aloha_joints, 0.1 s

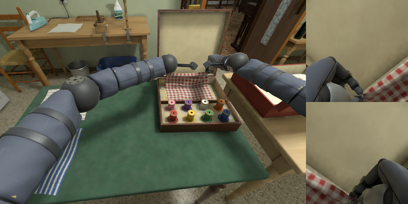R joints 81 40 -84 67 -129 35 -141, 784 -264 908, 36 4 -93, 93 10 36, 0, tips 9 41 125, 18 49 125, 6 45 63, -10 43 56, -22 42 51. L joints 84 -1 -90 53 32 -55 70, 765 -60 908, 36 -2 -93, -93 5 -36, 0, tips 15 -39 123, 17 -53 124, 7 -45 63, -10 -43 56, -22 -42 51. Torso joints 606. Base. Head 2 45. Camera 132 3 1320, 71 2 -71, 3 -100 0
[1.471, -0.010, -1.579, 0.922, 0.566, -0.955, 1.225, 0.00, 0.015, -0.039, 0.123, 0.017, -0.053, 0.124, 0.007, -0.045, 0.063, -0.010, -0.043, 0.056, -0.022, -0.042, 0.051, 1.418, 0.693, -1.473, 1.172, -2.245, 0.616, -2.464, 0.00, 0.009, 0.041, 0.125, 0.018, 0.049, 0.125, 0.006, 0.045, 0.063, -0.010, 0.043, 0.056, -0.022, 0.042, 0.051, 0.606, 0.000, 0.000, 0.000, 0.035, 0.787]

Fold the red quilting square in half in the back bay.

[1.483, 0.000, -1.561, 0.956, 0.625, -1.008, 1.184, 0.00, 0.016, -0.053, 0.118, 0.018, -0.042, 0.119, 0.007, -0.045, 0.063, -0.010, -0.044, 0.055, -0.021, -0.041, 0.051, 1.440, 0.708, -1.480, 1.200, -2.179, 0.676, -2.500, 0.00, 0.016, 0.055, 0.120, 0.020, 0.036, 0.120, 0.006, 0.045, 0.063, -0.010, 0.043, 0.056, -0.021, 0.042, 0.051, 0.606, 0.000, 0.000, 0.000, 0.034, 0.787]
